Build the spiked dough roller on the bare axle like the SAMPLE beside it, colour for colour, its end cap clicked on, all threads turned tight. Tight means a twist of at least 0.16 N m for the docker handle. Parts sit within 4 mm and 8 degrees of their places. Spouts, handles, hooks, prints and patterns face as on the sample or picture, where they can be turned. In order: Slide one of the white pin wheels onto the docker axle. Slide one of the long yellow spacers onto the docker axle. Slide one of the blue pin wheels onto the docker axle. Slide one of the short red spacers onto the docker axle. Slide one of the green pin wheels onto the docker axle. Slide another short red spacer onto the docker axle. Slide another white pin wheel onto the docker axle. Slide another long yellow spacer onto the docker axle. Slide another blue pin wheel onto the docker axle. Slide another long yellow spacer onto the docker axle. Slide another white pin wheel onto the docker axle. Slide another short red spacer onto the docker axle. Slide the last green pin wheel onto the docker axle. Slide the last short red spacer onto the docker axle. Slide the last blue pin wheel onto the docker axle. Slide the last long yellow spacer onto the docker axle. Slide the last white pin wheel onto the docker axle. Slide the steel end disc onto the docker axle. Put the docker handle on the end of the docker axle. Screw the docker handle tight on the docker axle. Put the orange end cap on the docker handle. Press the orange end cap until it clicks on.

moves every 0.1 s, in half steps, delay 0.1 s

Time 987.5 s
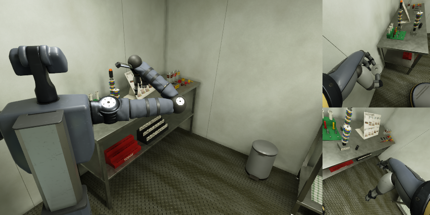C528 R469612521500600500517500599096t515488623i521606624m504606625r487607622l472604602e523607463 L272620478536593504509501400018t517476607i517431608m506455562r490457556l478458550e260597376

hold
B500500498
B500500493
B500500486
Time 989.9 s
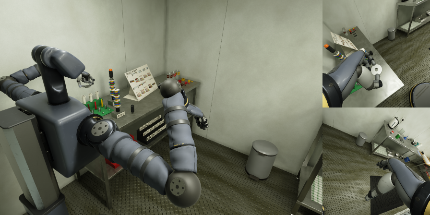C528 R532612413500600500590500543096t515488623i521606624m504606625r487607622l472604602e517607339 L384620550524593472423500436019t516476607i517431608m506455562r490457556l478458550e290599498

L498500500 B500500430
B500500435
B500500439
B500500444
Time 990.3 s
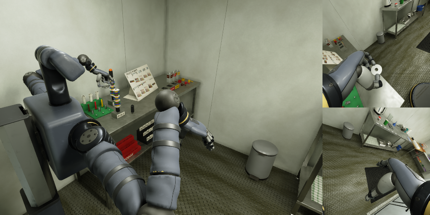C528 R530612384500600500597500523096t515488623i521606624m504606625r487607622l472604602e500607314 L414620550518593468412501453019t516476607i517431608m506455562r490457556l478458550e313598519

B500500450
B500500457
R500500502 B500500464
L498500501 B500500470
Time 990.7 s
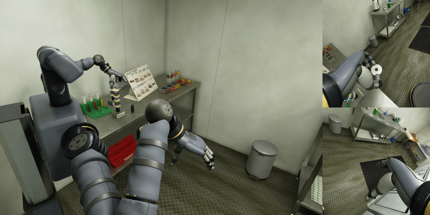C528 R525612365500600500600500508096t515488623i521606624m504606625r487607622l472604602e484607299 L435620545513593466406501467019t516476607i517431608m506455562r490457556l478458550e331598530

B500500477
B500500484
R500498502 L498498500 B500500492
B502500499
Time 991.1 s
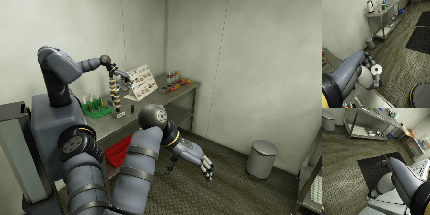C528 R522612357500600500600500501096t515488623i521606624m504606625r487607622l472604602e475607293 L444620543510593465404501473019t516476607i517431608m506455562r490457556l478458550e340598535

B508500506
B516500511
R505502503 B525500516
B533501521
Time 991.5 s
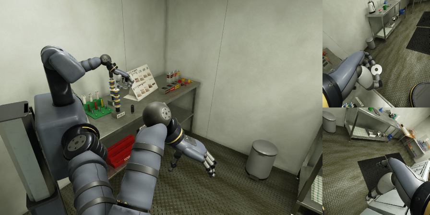C528 R527611361500600500600500503096t515488623i521606624m504606625r487607622l472604602e480607296 L444620546511593465404501471019t516476607i517431608m506455562r490457556l478458550e342597536

R507502506 L503504505 B540501527
B547501529
B553502532
L501500502 B557502537
